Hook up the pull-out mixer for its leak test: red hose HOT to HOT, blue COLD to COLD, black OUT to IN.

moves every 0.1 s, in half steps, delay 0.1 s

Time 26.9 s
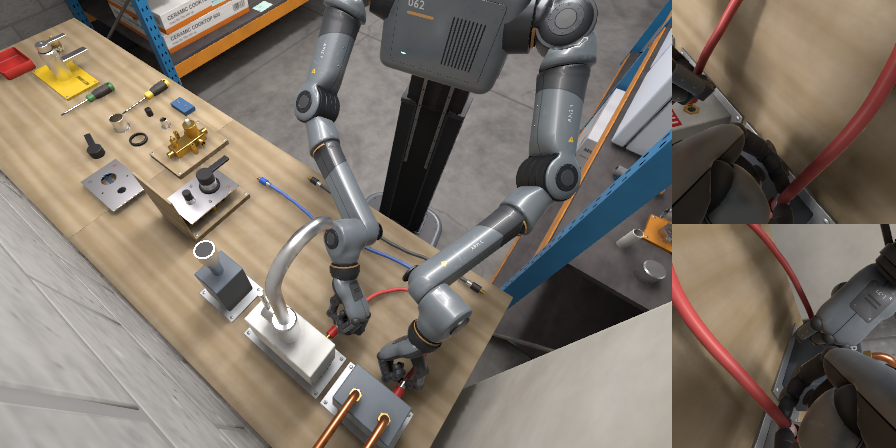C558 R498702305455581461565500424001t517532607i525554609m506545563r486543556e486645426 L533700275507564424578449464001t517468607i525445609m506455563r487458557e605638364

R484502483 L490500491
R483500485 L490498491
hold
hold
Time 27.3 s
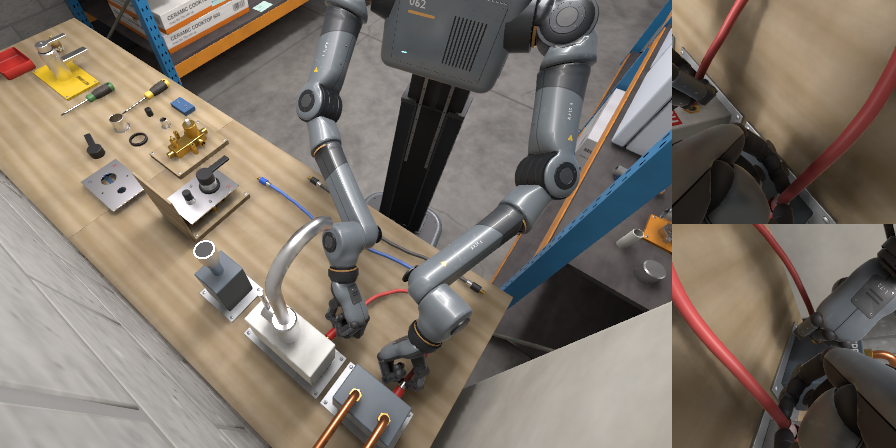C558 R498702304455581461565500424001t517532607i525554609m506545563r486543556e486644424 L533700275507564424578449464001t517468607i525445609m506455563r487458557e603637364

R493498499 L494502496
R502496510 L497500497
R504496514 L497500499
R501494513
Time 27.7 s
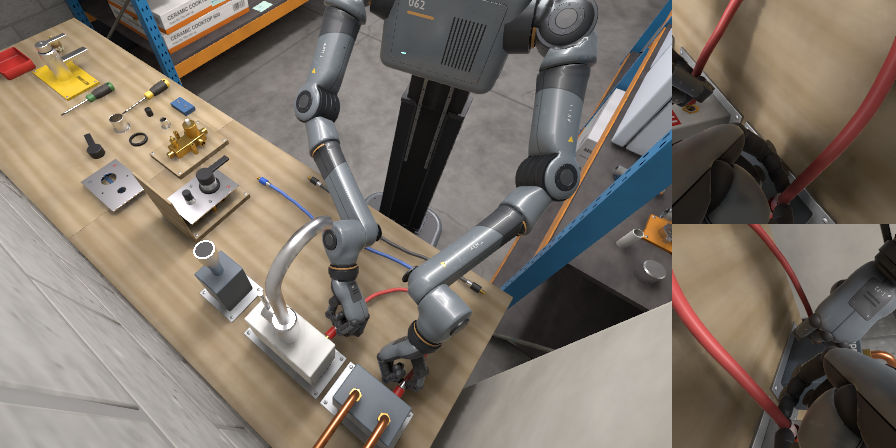C558 R498701306455581461565500424001t517532607i525554609m506545563r486543556e485646427 L533701275507564424578449464001t517468607i525445609m506455563r487458557e605638364

R496494502 L498498496
R492498490
R486502482 L495500493
R484504483 L490500491
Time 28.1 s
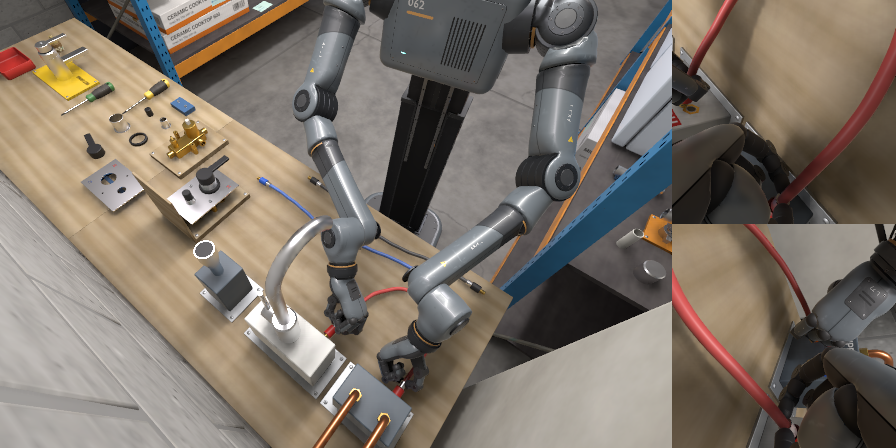C558 R497701305456581462565500424001t517532607i525554609m506545563r486543556e485645426 L533701275507564424578449464001t517468607i525445609m506455563r487458557e604638364

R483500485
hold
hold
R482502488 L491500493
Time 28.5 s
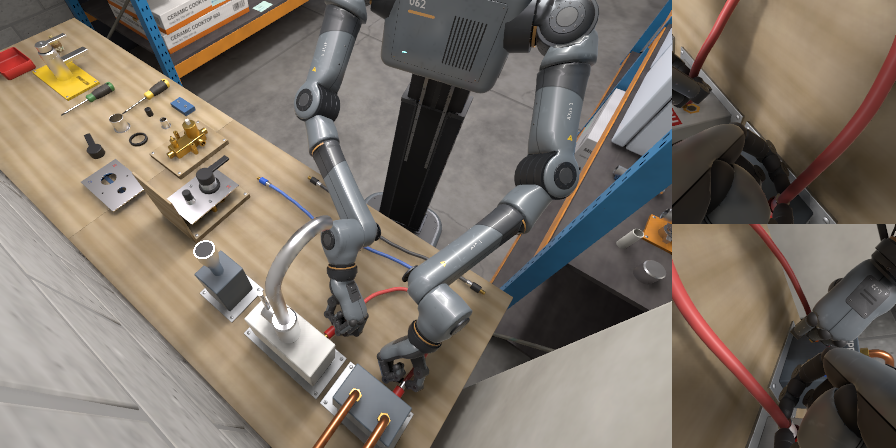C558 R497701305455581461565500424001t517532607i525554609m506545563r486543556e485645425 L533700275507564424578449464001t517468607i525445609m506455563r487458557e603637364

hold
hold
hold
hold
R493500499 L493502494
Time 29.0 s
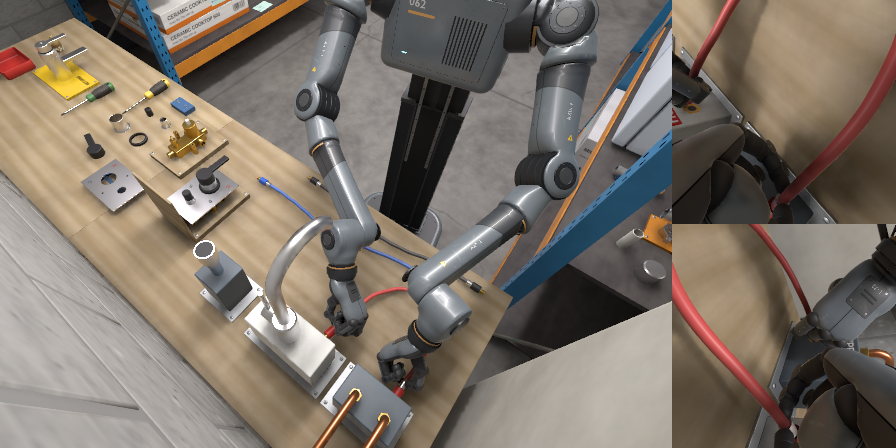C558 R497701305455581461565500424001t517532607i525554609m506545563r486543556e485645425 L533700275507564424578449464001t517468607i525445609m506455563r487458557e603637364

R503500507 L497502497
R509502507
R514502503 L498498496
R507500495
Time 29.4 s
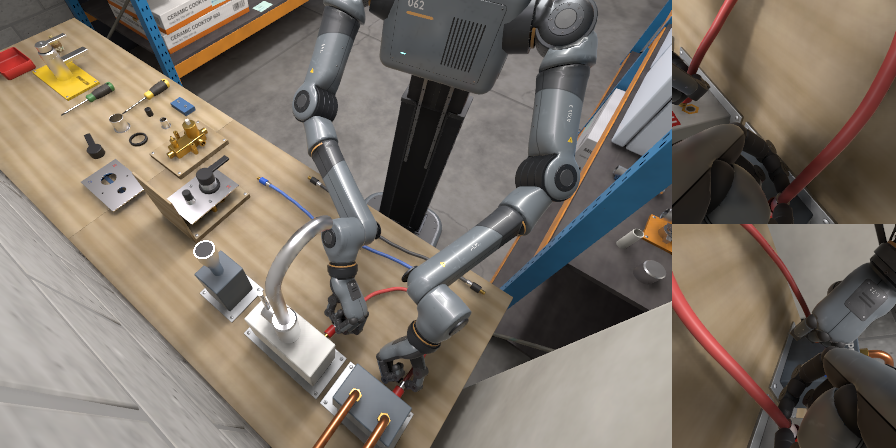C558 R498701306455581461565500424001t517532607i525554609m506545563r486543556e485646427 L533701275507564424578449464001t517468607i525445609m506455563r487458557e605638364

R495500489
R485502485 L493500494
R482502484 L490500491
R483500485
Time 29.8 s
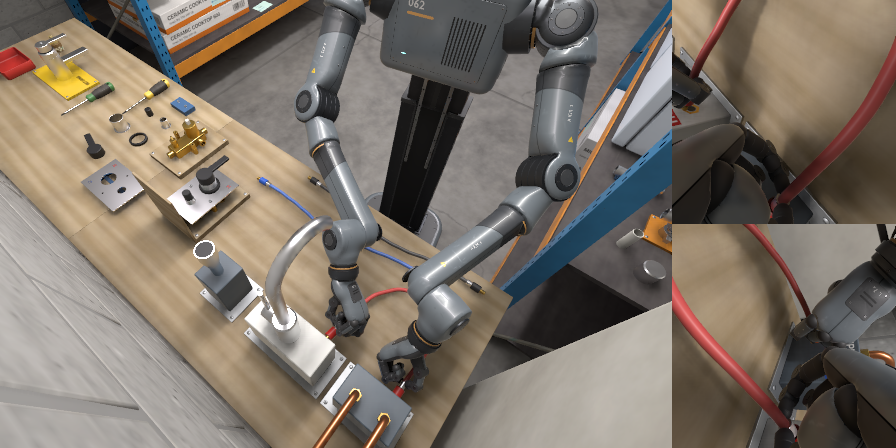C558 R498701304456581462565500424001t517532607i525554609m506545563r486543556e486645425 L533701274507564424578449464001t517468607i525445609m506455563r487458557e604638364

hold
hold
R484502487 L491500493
hold
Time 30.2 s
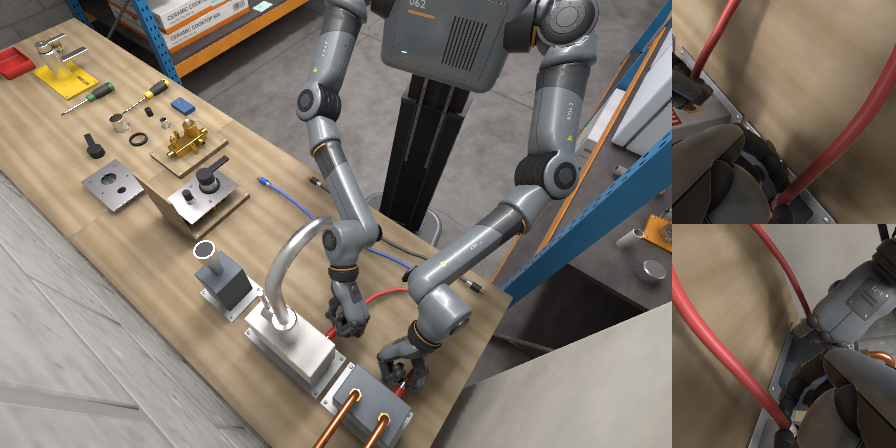C558 R498701304455581461565500424001t517532607i525554609m506545563r486543556e486645424 L533700274507564424578449464001t517468607i525445609m506455563r487458557e603637364

hold
hold
hold
R493500499 L493502494
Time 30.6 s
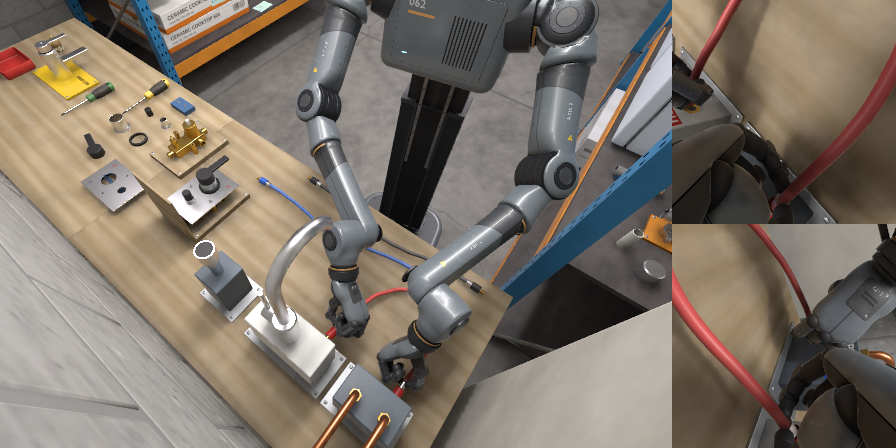C558 R498701304455581461565500424001t517532607i525554609m506545563r486543556e486645424 L533700275507564424578449464001t517468607i525445609m506455563r487458557e603637364

R501500508 L497500497
R503506512 L497500497
R503508512 L498498496
R497506503
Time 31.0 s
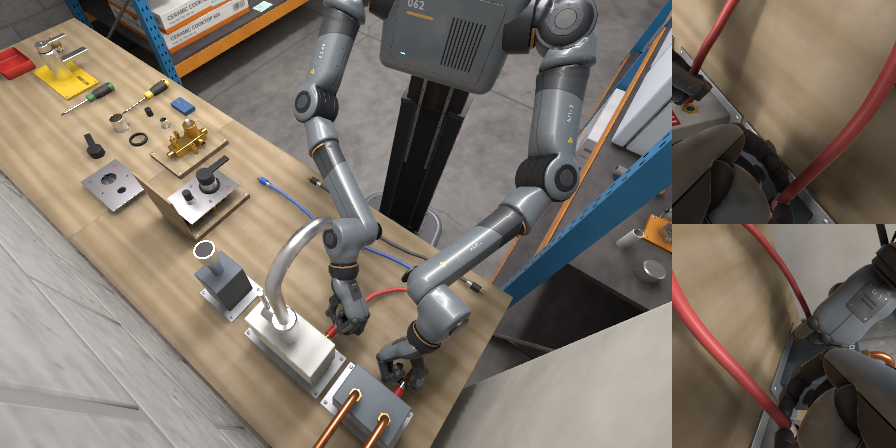C558 R498701306455581461565500424001t517532607i525554609m506545563r486543556e485646427 L533701275507564424578449464001t517468607i525445609m506455563r487458557e605638364

R491504493
R484502483 L493500494
R481504482 L491500493
R483500485 L491498493
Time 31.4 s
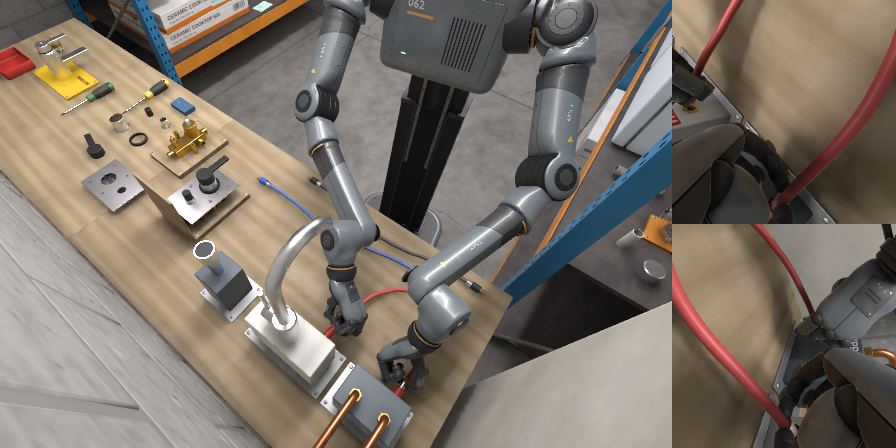C558 R497702305456581461565500424001t517532607i525554609m506545563r486543556e485645425 L533700274507564424578449464001t517468607i525445609m506455563r487458557e604638364

hold
L492502492
hold
R484500487 L491502493
hold
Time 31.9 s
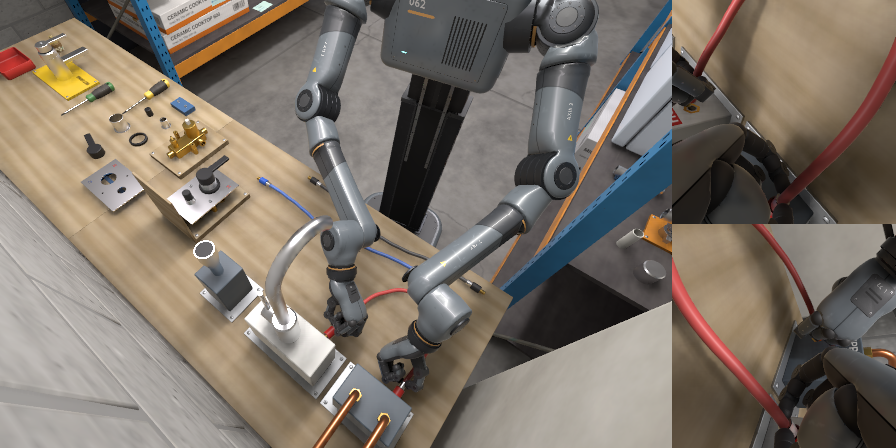C558 R497702305455581461565500424001t517532607i525554609m506545563r486543556e486645425 L533700274507564424578449464001t517468607i525445609m506455563r487458557e603637364

R485500489
R494500500 L494500496
R504500509 L497500497
R508500510507494495500
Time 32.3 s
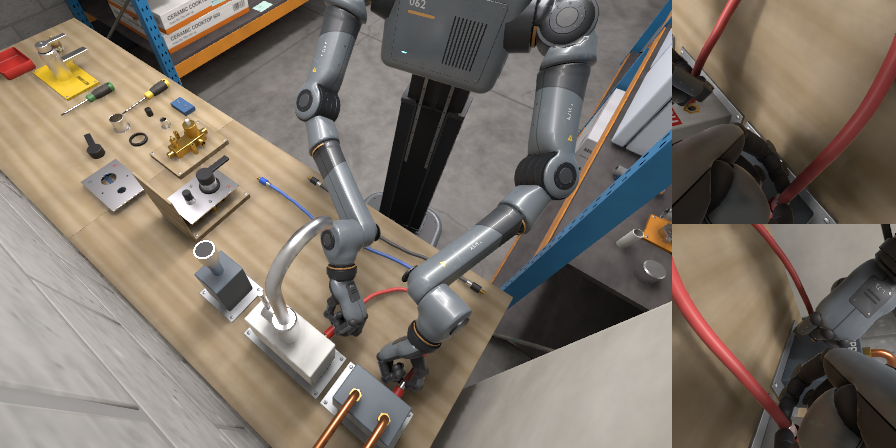C558 R497702305455580461565500424001t517532607i525554609m506545563r486543556e485646427 L533700275507564424578449464001t517468607i525445609m506455563r487458557e604638364

R510498504513488490500 L498498496
R509498501515486489500
R506500500511486491500
R502500499506492493500
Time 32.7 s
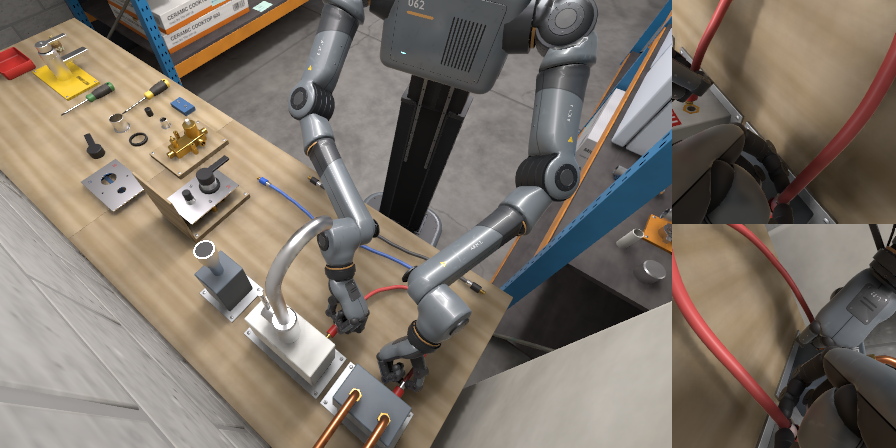C558 R499701307463586465571502430001t517532607i525554609m506545563r486543556e481642424 L533701274507564424578449464001t517468607i525445609m506455563r487458557e604638364

R500500500503498497500
hold
hold
hold
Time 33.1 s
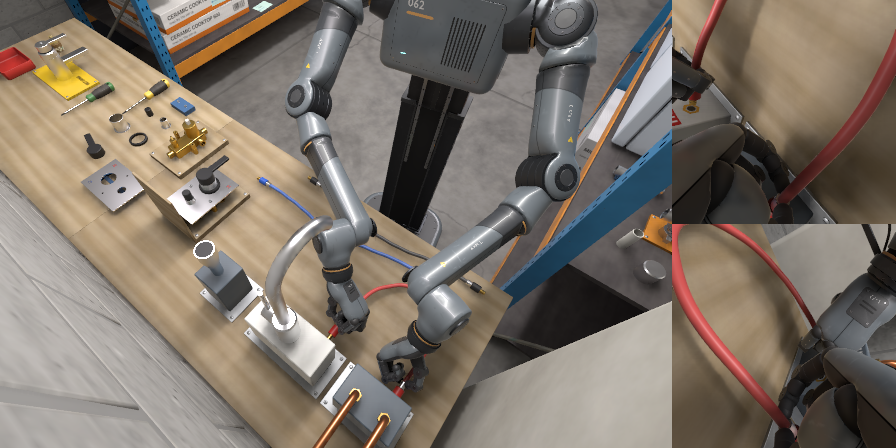C558 R499701307466587465573502431001t517532607i525554609m506545563r486543556e481641423 L533701274507564424578449464001t517468607i525445609m506455563r487458557e604638364

hold
R499500498
R499502498
R499502498
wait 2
R497500497500502500500
R493500494499502503500
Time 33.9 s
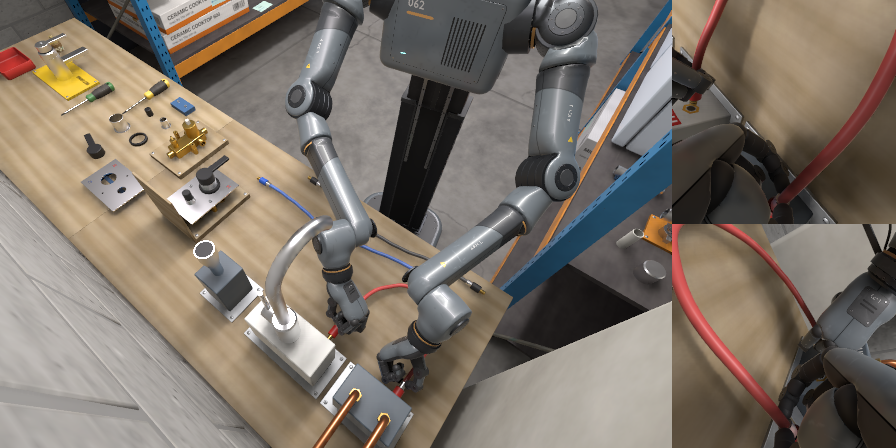C558 R499702306465587466572501431001t517532607i525554609m506545563r486543556e481641423 L533701274507564424578449464001t517468607i525445609m506455563r487458557e604638364

R492498490499502503500
R492500490
R492500490
R492500490
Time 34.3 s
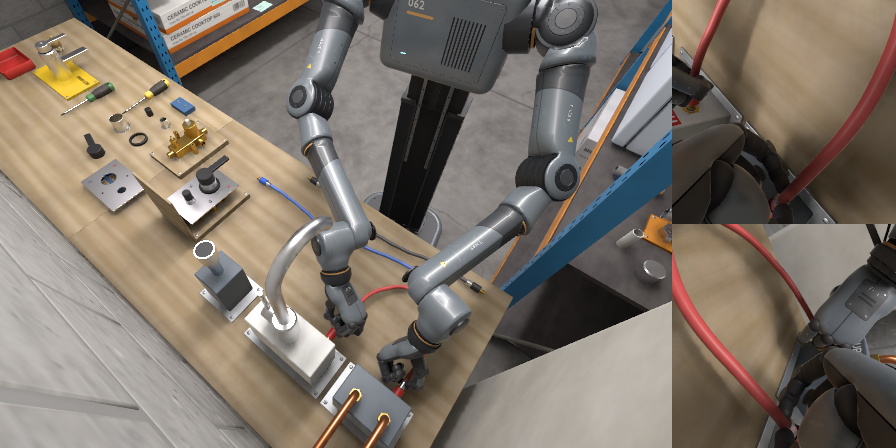C558 R497702304464587465572502430001t517532607i525554609m506545563r486543556e482640422 L533701274507564424578449464001t517468607i525445609m506455563r487458557e604638364

R492500490 L496498495
R488502492 L493498494
L492500492
R491502493
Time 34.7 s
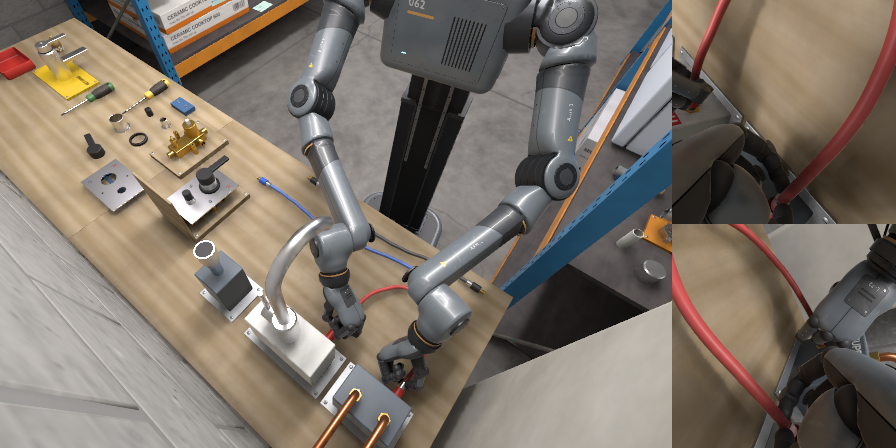C558 R497701304464587465572502430001t517532607i525554609m506545563r486543556e482639421 L533700274507564424578449464001t517468607i525445609m506455563r487458557e604637364

R489502494 L491500495
hold
hold
hold
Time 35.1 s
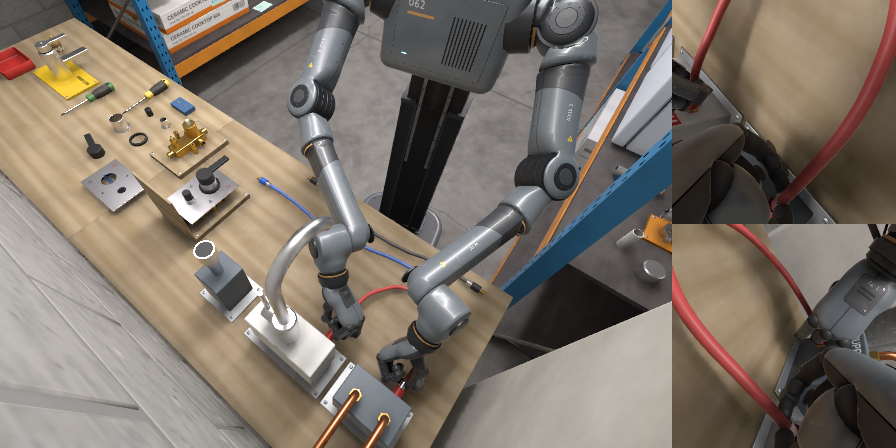C558 R496701303464587465572502430001t517532607i525554609m506545563r486543556e482639421 L533701274507564424578449464001t517468607i525445609m506455563r487458557e604638364

hold
hold
R487504490 L487498490
R481504486 L483498485
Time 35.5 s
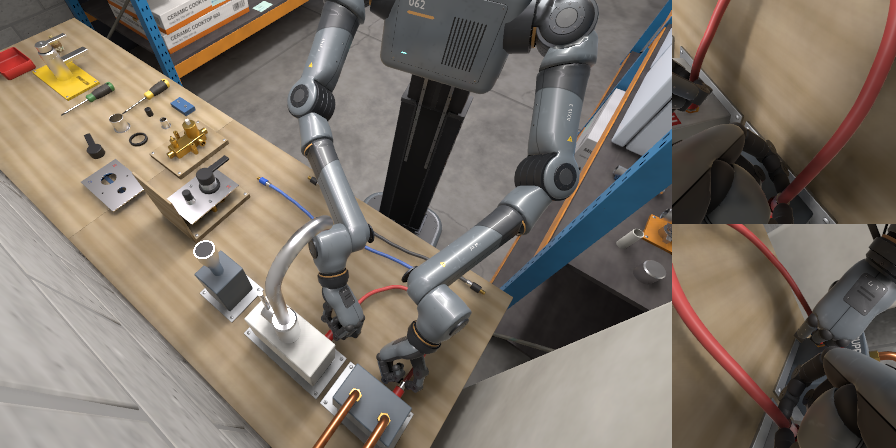C558 R496702303464587465572502430001t517532607i525554609m506545563r486543556e483639420 L533701274508564424578449464001t517468606i525445609m506455563r487458557e603637364

R475506482 L476498480
R469508478 L471498473
R466506475 L469496472
R464504476 L470496476
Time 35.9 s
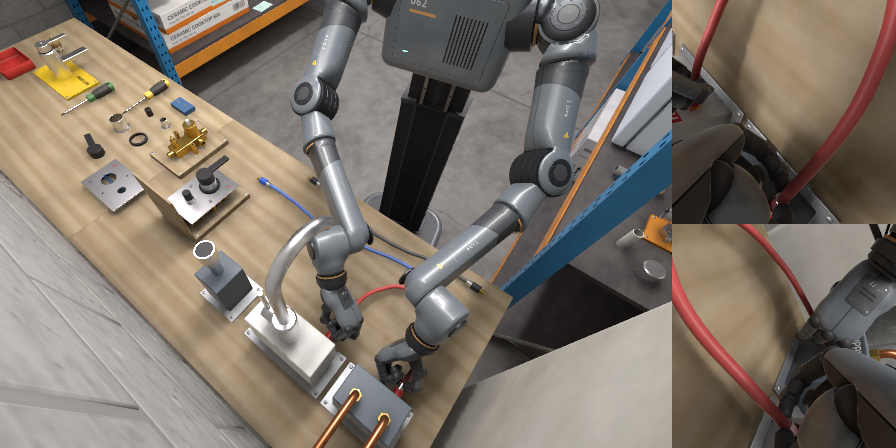C558 R495702302464587465572502431001t517532607i525554609m506545563r486543556e484637418 L532701273508565424578449464001t517468606i525445608m506455563r487458557e598636364

R469510483 L473498477498502501500
R470514484 L473502477
R478512488 L480502482
R486506493 L487498490
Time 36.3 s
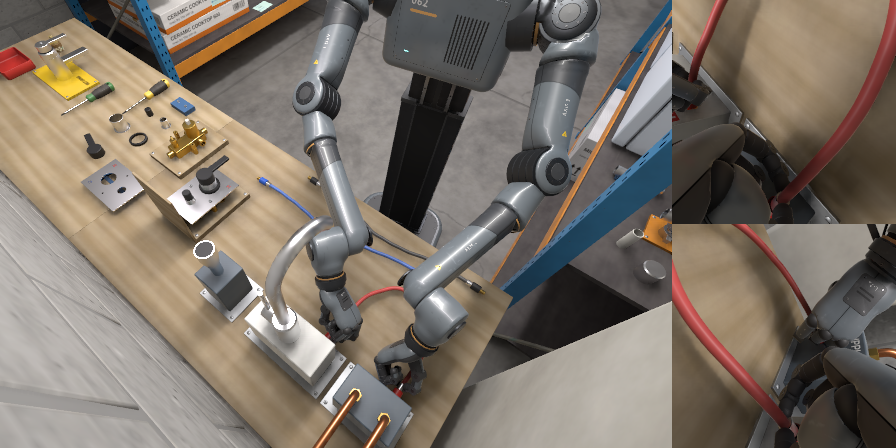C558 R495702302464586464572501431001t517532607i525554609m506545563r486543556e484637418 L532701273508564424578449464001t517468606i525446608m506455563r487458557e598636364

R493502499 L494496496
R498500501 L499496498
R498500501 L499494498
R498500501
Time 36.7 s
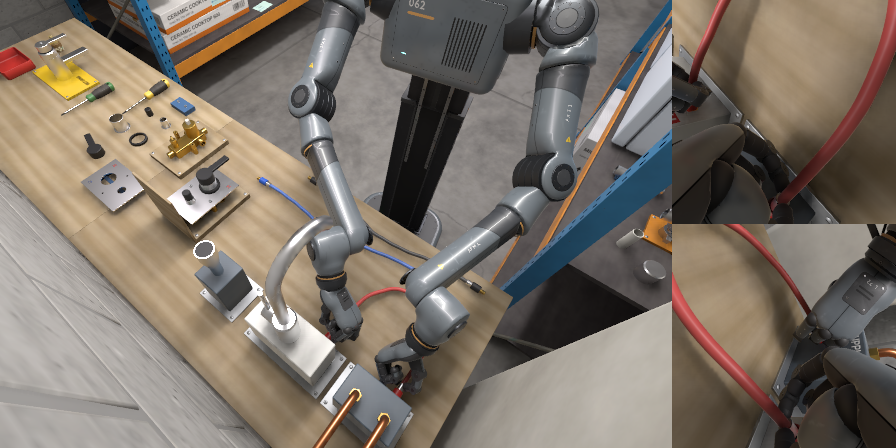C558 R495702302464587465572502430001t517532607i525554609m506545563r486543556e483638420 L532701274507564424578449464001t517468606i525445609m506455563r487458557e603637364

R499500498 L498496496
hold
hold
Ri499485490 L498496496i499515491r500499499
